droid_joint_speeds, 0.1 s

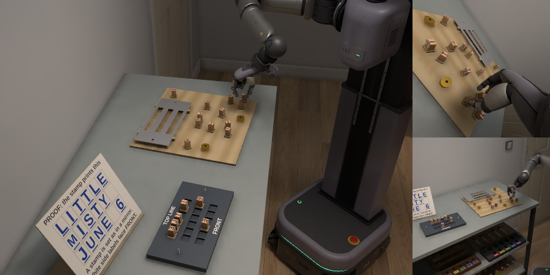R joints 92 64 77 133 -130 -99 118, 416 -204 75, 0 0 -100, 67 -74 0, 12, tips 12 22 104, 13 57 105, 5 37 62, -8 34 55. Torso joints 789. Base. Camera 1394 764 935, -51 -61 -61, -76 65 0

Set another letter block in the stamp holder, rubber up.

[0.00, -0.04, 0.00, -0.03, 0.01, -0.01, 0.01, 0.85, 0.000, 0.000, 0.000, 0.000, 0.000, 0.000, 0.000, 0.000, 0.000, 0.000, 0.000, 0.000, 0.000, -0.039, -0.032, 0.00]
